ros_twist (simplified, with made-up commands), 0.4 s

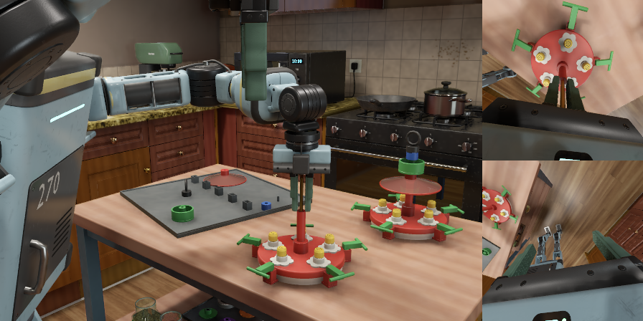R 423 -266 424, 0 0 -100, 0 -100 0, 110. L 536 121 138, 0 0 -100, 98 -19 0, 15. Base. Camera 399 -795 473, 2 97 -25, 100 -2 -2

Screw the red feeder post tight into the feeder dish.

right_twist: {linear: {x: 0.000, y: 0.000, z: 0.000}, angular: {x: 0.00, y: 0.00, z: 0.00}}
right_gripper: {position: 0.110}
left_twist: {linear: {x: 0.001, y: 0.000, z: 0.002}, angular: {x: 0.00, y: 0.00, z: 1.93}}
left_gripper: {position: 0.015}
cmd_vel: {linear: {x: 0.000, y: 0.000}, angular: {z: 0.000}}
